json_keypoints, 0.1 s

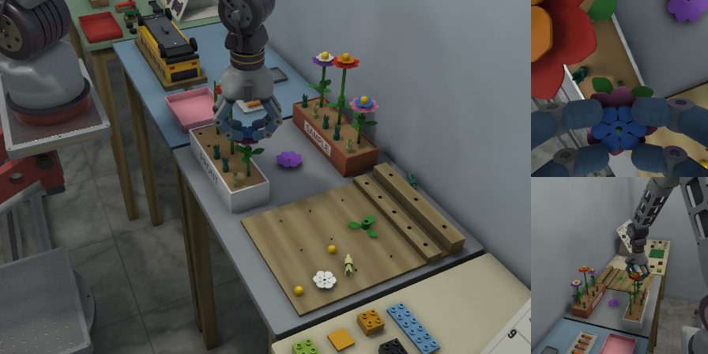R 604 -347 154, -2 -1 -100, 92 -39 -2, 18, tips 18 -18 130, 18 16 130, -18 16 130, -18 -16 130. Base. Camera 282 -1105 734, 33 69 -64, 90 -43 0
{"arm": {"points": [607.0, -346.1, 274.4, 586.7, -339.7, 154.8, 621.9, -354.4, 154.1], "thumb": [18.1, -18.1, 130.1], "index": [18.4, 16.0, 129.9], "middle": [-18.4, 15.7, 130.2], "ring": [-18.4, -15.6, 130.5]}, "base": [0.0, 0.0, 0.000]}

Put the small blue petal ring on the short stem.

{"arm": {"points": [607.0, -346.1, 274.4, 585.3, -339.1, 154.8, 623.3, -355.0, 154.1], "thumb": [18.1, -20.1, 130.1], "index": [18.4, 18.0, 129.9], "middle": [-18.4, 17.7, 130.2], "ring": [-18.4, -17.6, 130.5]}}
